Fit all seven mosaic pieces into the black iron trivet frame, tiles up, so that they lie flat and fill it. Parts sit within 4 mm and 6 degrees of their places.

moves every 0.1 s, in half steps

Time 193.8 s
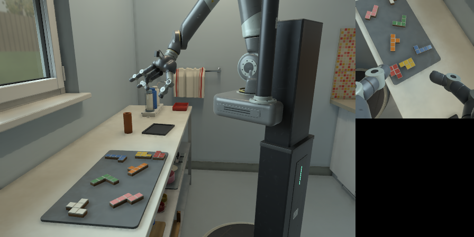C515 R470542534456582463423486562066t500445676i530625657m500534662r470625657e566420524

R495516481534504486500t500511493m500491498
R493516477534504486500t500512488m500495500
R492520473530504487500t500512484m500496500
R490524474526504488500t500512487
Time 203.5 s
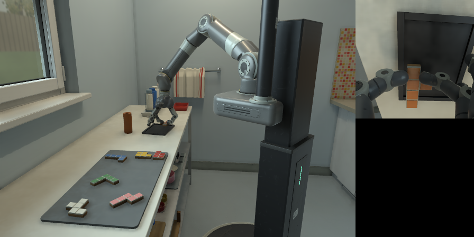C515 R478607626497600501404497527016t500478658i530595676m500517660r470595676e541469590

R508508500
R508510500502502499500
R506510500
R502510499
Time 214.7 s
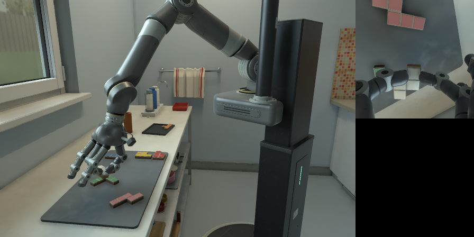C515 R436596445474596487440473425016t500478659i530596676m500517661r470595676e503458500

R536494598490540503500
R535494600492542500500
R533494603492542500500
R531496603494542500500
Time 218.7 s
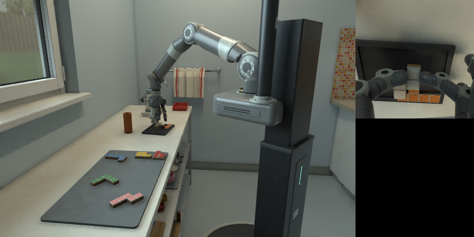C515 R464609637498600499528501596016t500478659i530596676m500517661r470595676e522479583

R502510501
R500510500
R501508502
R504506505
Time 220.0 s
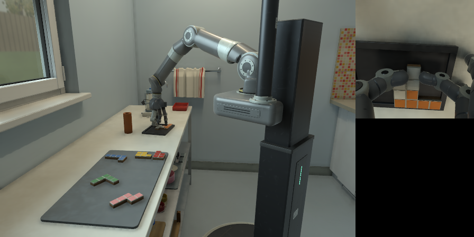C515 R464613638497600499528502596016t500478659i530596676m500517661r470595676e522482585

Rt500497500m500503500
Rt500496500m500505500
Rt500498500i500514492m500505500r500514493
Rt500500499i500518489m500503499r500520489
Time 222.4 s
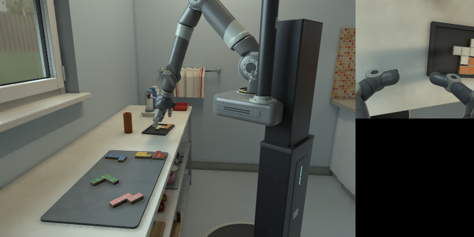C515 R471596587472594519525488596049t500463659i530625657m500535661r470625657e526443550

R511496401494496500500
R509498402494496500500
R509500402494496500500
R511502401492496500500
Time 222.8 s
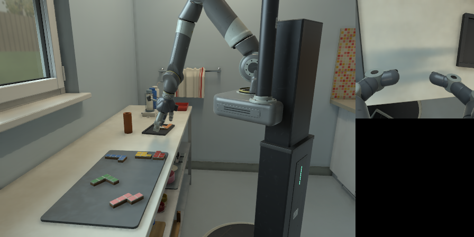C515 R474596565471595514522492597049t500463659i530625657m500535661r470625657e526439539

R512502403491496498500
R510504404493496496500
R508506402492496494500
R509508402490496488500
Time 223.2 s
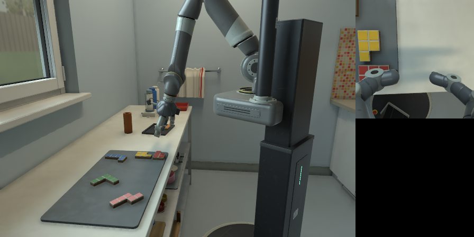C515 R476597543473596508520497598049t500463659i530625657m500535661r470625657e525437529

R510512404491496482500
R507516407491498476500
R505520413494498473500e468520440
R501522439497496474500e468524455
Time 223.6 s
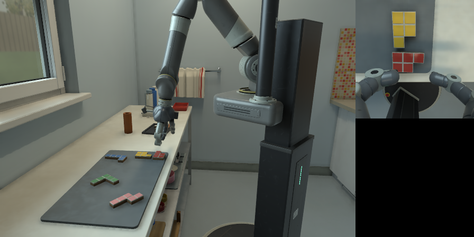C515 R478600522490599502518499598049t500463659i530625657m500535661r470625657e520439515

R501524466498498480500e468528469
R499524484499500488500e473524487
R500520494
hold
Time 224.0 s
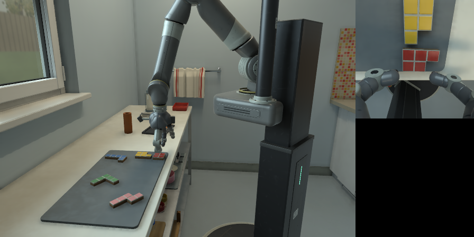C515 R479606517500600502517498599049t500463659i530625657m500535661r470625657e514444510

hold
hold
hold
R502514499
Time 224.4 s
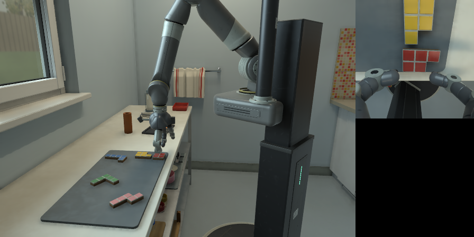C515 R479606517500600502517498599049t500463659i530625657m500535661r470625657e514444510

R504528501
R502532501
R500526500
R500518500
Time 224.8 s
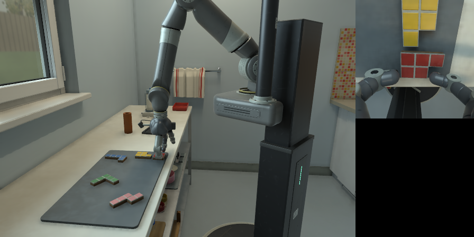C515 R479613517500600502517498599049t500463659i530625657m500535661r470625657e509449511

R500510500500500500500
hold
hold
Rt500504499m500496499
Rt500505499
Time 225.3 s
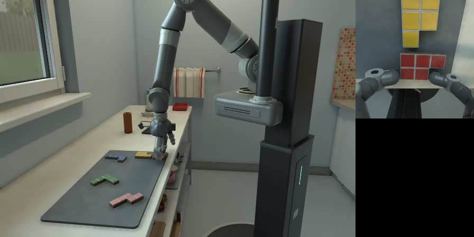C515 R479613517500600502517498599046t500464658i530625657m500533661r470625657e508450511

Rm500496499
Rm500495500
Rt500507500m500495500
Rt500501500m500499500
Rt500505498i500498502m500494497r500498502
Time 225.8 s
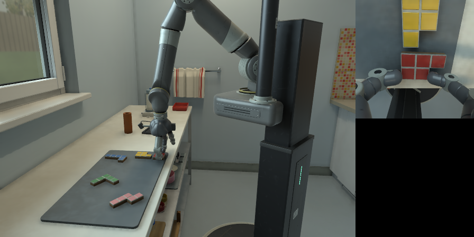C515 R479613517500600502517498599040t500467659i530625657m500531661r470625657e509450511

Rt500507497i500494505m500488495r500493506
Rt500510496i500493506m500484493
R500492500i500492506r500492506
R500482500i500492506m500483493r500492506
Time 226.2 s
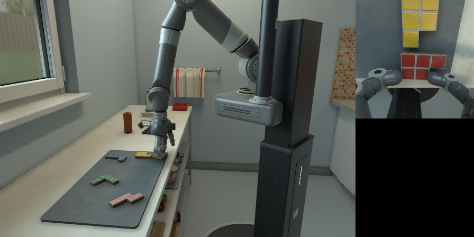C515 R479612517500600502517498599040t500467658i530617664m500531661r470617663e509449511

R502470499i500492506r500492506
R502464499i500492505r500492505
R500474500i500492505r500492505
Ri500492505r500492505
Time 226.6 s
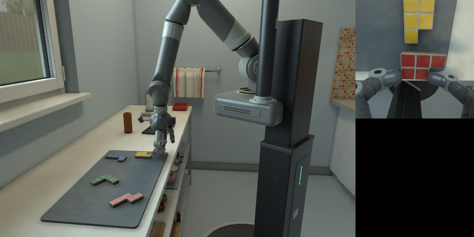C515 R480606517500600502517498599040t500467659i530607670m500531661r470607670e514445510

Ri500492505r500492505
Ri500492505m500484493r500492505
R501496502500498500500
R502480506499494504500
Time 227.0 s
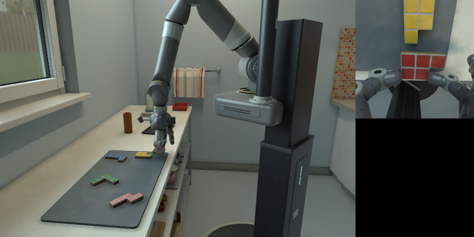C515 R479605517500600502515498599040t500467659i530599675m500531661r470599675e514444510

R501466512500490508500
R500464523502478516500
R501472533504468520500
R501480541505462517500
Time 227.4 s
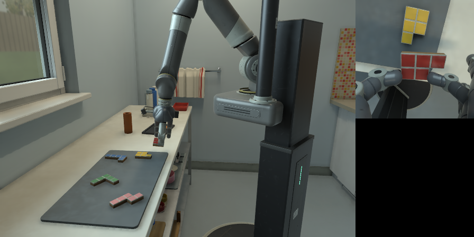C515 R479599523487599502496497600040t500467659i530598675m500531661r470598676e522438516

R500484544508460514500
R500488544510462514500
R498490544512462511500
R499490548513460509500
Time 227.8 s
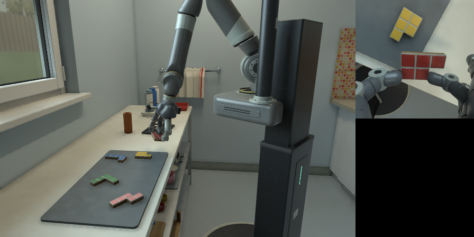C515 R478596533476597504466488593040t500467659i530598675m500531661r470598676e526435523

R500492550514462506500
R500494550516462504500
R497494549517462501500
R496496551516462499500
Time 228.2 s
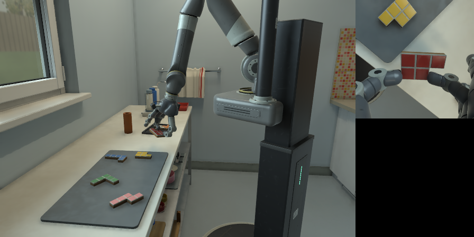C515 R478594544472596508440476576040t500467659i530598675m500531661r470598676e528435527

R498496551516462498500
R498496552518460497500
R496496553517460495500
R496498553517462495500
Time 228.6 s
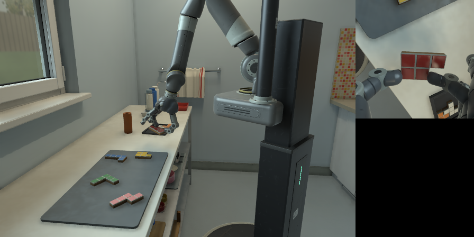C515 R477594556472595512419470550040t500467659i530598675m500531661r470598676e528435532

R498498552515462496500
R496498551515462494500
R496498553517462493500
R496500553517462493500
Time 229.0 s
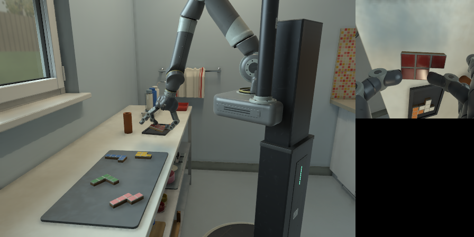C515 R476594568472595515407469520040t500467659i530598675m500531661r470598676e528437537

R496500553515462494500
R498500552514462492500
R498500552514462492500
R496502551515460494500
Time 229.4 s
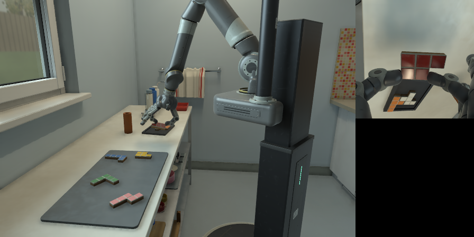C515 R475594580473595517404475487040t500467659i530598675m500531661r470598676e530439546

R496504551515460494500
R496502553514462492500
R496502553514462490500
R498504552514462490500
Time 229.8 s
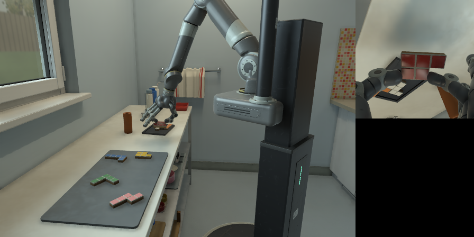C515 R474595591474595519412485456040t500467659i530598675m500531661r470598676e533442557

R496504551511462488500
R495506549508462485500
R496506553506460486500
R495508549502460485500
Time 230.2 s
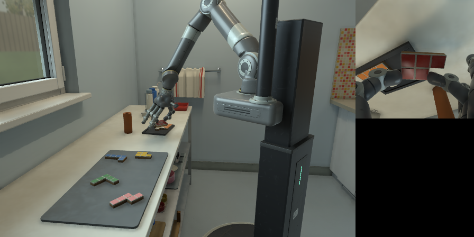C515 R473597603479596518428497430040t500467659i530598675m500531661r470598676e542448573

R495510547499460484500
R496512545498462484500
R496516545495462483500
R496518543493462481500
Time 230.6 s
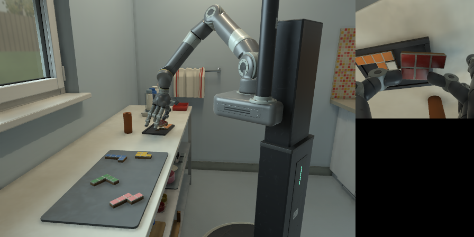C515 R472600613488599510453503412040t500467659i530598675m500531661r470598676e548460587

R494522539490464480500
R496526530489472482500
R495528520488480487500
R497528511491488492500
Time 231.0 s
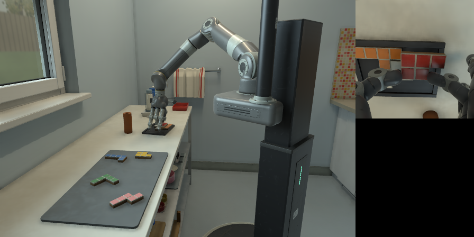C515 R472606619499600500471499404040t500467659i530598675m500531661r470598676e546473595

R499526504
R500516500
R500506500502500499500
R501500502
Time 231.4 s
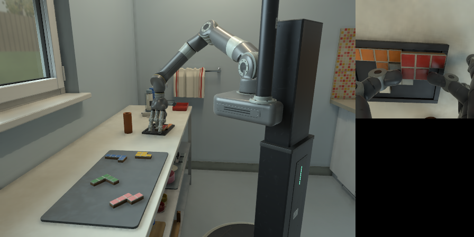C515 R472609619500600499472499404040t500467659i530598675m500531661r470598676e544476596

hold
hold
hold
R499502498
R497506497498500501500
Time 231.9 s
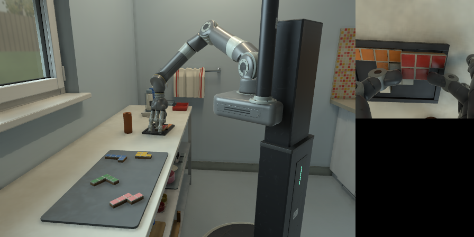C515 R472609619500600499472499404040t500467659i530598675m500531661r470598676e544476596

R497510497
R500510500
R501508502
R499506504
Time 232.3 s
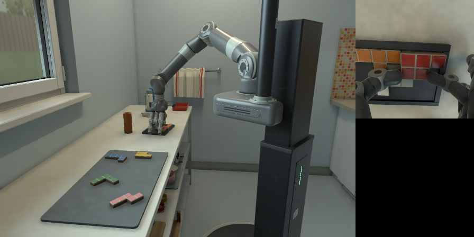C515 R471611619500600499472499404040t500467659i530598675m500531661r470598676e543478596

R499508504
R500510500
R502508499
hold
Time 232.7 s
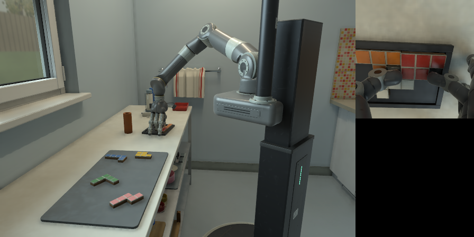C515 R471613619500600499472499404040t500467659i530598675m500531661r470598676e543480597

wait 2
Rt500506498m500492497
Rt500500499m500499500
Rt500498500m500502500
R499500498t500497500m500503500
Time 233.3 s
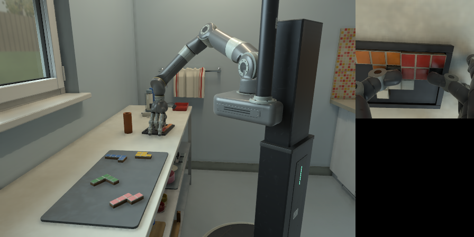C515 R471613619500600499472499404041t500467658i530598675m500531661r470598676e543480597

Rt500496500m500504500
Rt500497500i500513492m500502500r500513492
Rt500499500i500515491r500515491
Ri500515490m500500499r500515490
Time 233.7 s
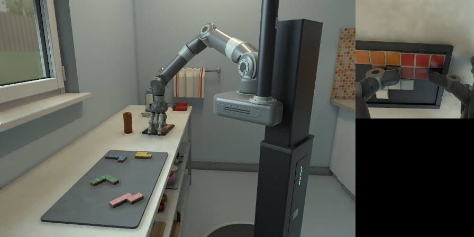C515 R471613619500600499472499404047t500464658i530607670m500534661r470607670e543480597

Ri500513490r500514490
Ri500511491r500512491
Ri500510492r500510492
hold
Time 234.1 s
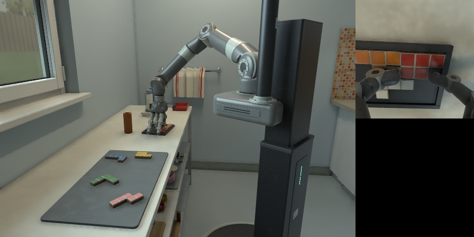C515 R471613619500600499472499404046t500464658i530621660m500534660r470622660e543480597

hold
R501478498502498501500t500499500i500501499m500501501
R500454494505498505500
R498442480512500513500
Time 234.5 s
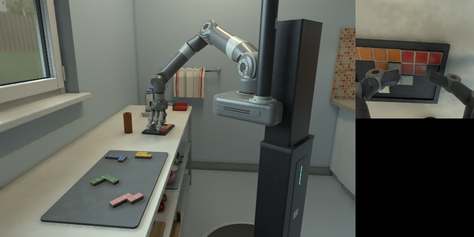C515 R471608618498600501473500404047t500464658i530624657m500534661r470624657e544475595

R497444461521500521500
R496452441522498525500
R491462426519496524500
R489472418514494519500
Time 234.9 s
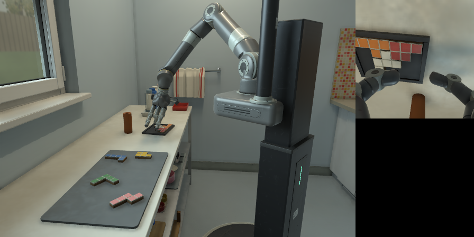C515 R470597607481597516473510404048t500463658i530625657m500535661r470624657e546455582

R488478414508496514500
R487482410503496512500
R485484402498496507500
R484490401497496503500
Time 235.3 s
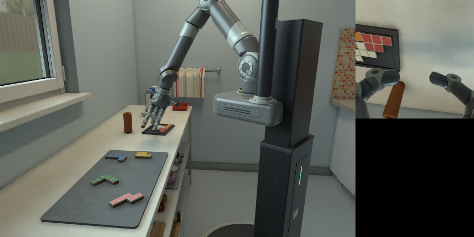C515 R467593586471594518476511404048t500463658i530625657m500535661r470624657e539444565

R484494401494494502500
R484496399494494500500
R484498399494496500500
R484502399494494502500
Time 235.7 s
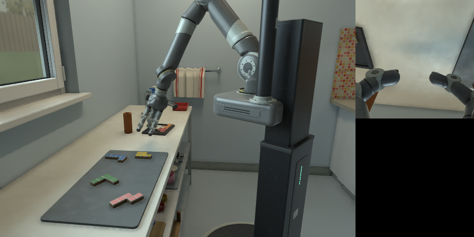C515 R463592563470595513479507402048t500463658i530625657m500535661r470624657e534441555

R484504399492494502500
R486508398491494498500
R485512402490494494500
R483520403489494491500
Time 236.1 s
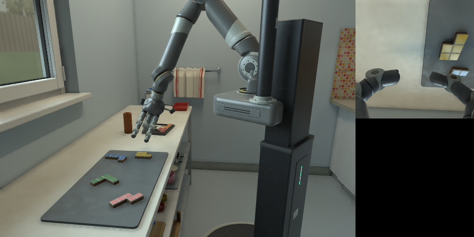C515 R460593540471595506483501401048t500463658i530625657m500535661r470624657e528442549

R481528404487494485500
R486536421489496482500
R489544447492496486500
R496542470495496491500
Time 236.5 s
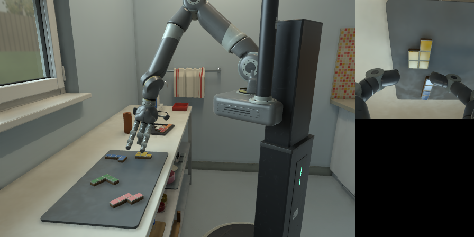C515 R457601523482598499487496401048t500463658i530625657m500535661r470624657e518452553

R499532488
R499518498
hold
R501500502500500500500
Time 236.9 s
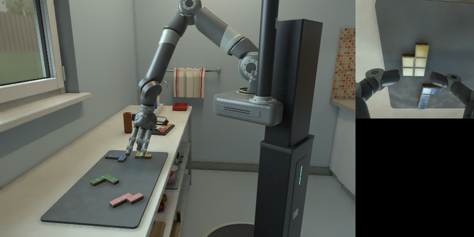C515 R457606521484599498487496401048t500463658i530625657m500535661r470624657e514455552

hold
hold
R502514499
R504528499500502500500
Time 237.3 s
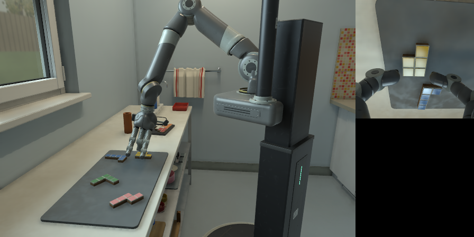C515 R457607521484599498487496401048t500463658i530625657m500535661r470624657e513456552

R501530498
R500524500
R500516500
R500508500
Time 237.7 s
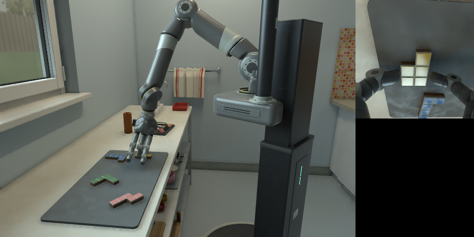C515 R457613521484599498487496401048t500463658i530625657m500535661r470624657e510459550

hold
hold
R500500500t500503499m500496499
Rt500504499m500495499
hold
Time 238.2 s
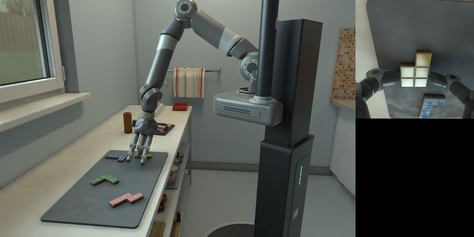C515 R457613521484599498486496401044t500465658i530625657m500532660r470624657e509459550

Rt500503500m500495500
Rt500506500m500495500
Rt500503500m500497499
Rt500506498i500495505m500491496r500497502
Rt500509496i500493506m500485493r500493506
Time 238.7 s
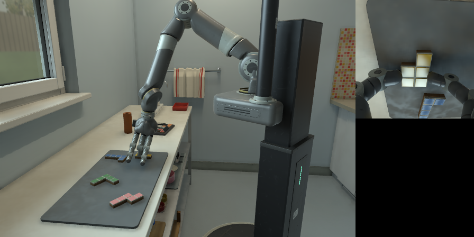C515 R457613521484599498486496401040t500467658i530623659m500531661r470622659e509459550

R500500500t500510496i500493506m500484492r500492507
R500492500i500492506m500483492r500492506
R500484500i500492506r500492506
R501470502i500492506r500492506
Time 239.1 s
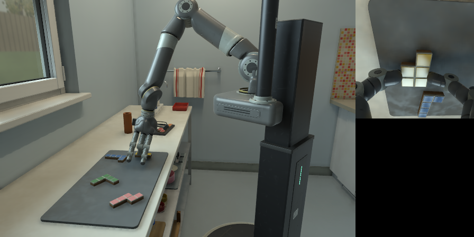C515 R457611521484599498486496401040t500467659i530613666m500531661r470613667e510458550

R501462502i500492505r500492505
R502474499i500492505r500492505
Ri500493504r500496502
Ri500492504r500495503
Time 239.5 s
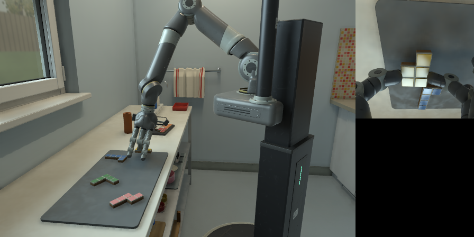C515 R458606521484599498486496401040t500467659i530604672m500531661r470605672e514455552

hold
R500496500i500494503r500495503
R500480506501500504500i500494503
R503462518502500508500
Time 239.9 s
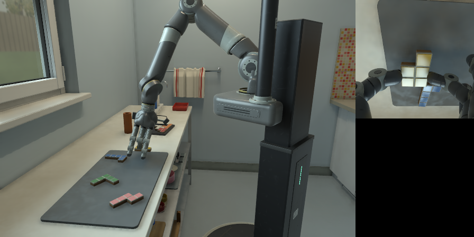C515 R457603522482598498487496401040t500467659i530597675m500531661r470601674e515453551

R505454548506502513500
R508458579509506518500
R507470591509506516500
R508480595510506512500e528476496
